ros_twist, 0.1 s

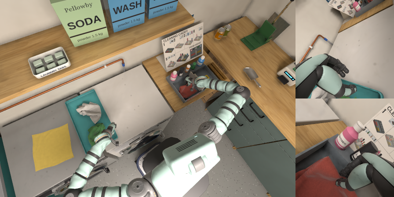R 418 -520 60, -2 0 -100, 100 -10 -2, 0, tips 12 29 105, 18 40 105, 4 40 106. L 430 174 142, 0 0 -100, -69 72 0, 30, tips 13 -18 105, 18 -61 105, 3 -61 105. Base. Camera 143 163 1234, 28 -27 -92, -60 -80 4

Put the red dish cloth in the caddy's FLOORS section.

right_twist: {linear: {x: 0.048, y: 0.004, z: -0.042}, angular: {x: -0.03, y: 0.08, z: 0.02}}
right_gripper: {position: 0.000}
right_thumb: {thumb_x: 0.000, thumb_y: 0.000, thumb_z: 0.000}
right_index: {index_x: 0.000, index_y: 0.000, index_z: 0.000}
right_middle: {middle_x: 0.000, middle_y: 0.000, middle_z: 0.000}
left_twist: {linear: {x: 0.000, y: 0.000, z: 0.000}, angular: {x: 0.00, y: 0.00, z: 0.00}}
left_gripper: {position: 0.030}
left_thumb: {thumb_x: 0.000, thumb_y: 0.000, thumb_z: 0.000}
left_index: {index_x: 0.000, index_y: 0.000, index_z: 0.000}
left_middle: {middle_x: 0.000, middle_y: 0.000, middle_z: 0.000}
cmd_vel: {linear: {x: 0.000, y: 0.000}, angular: {z: 0.00}}
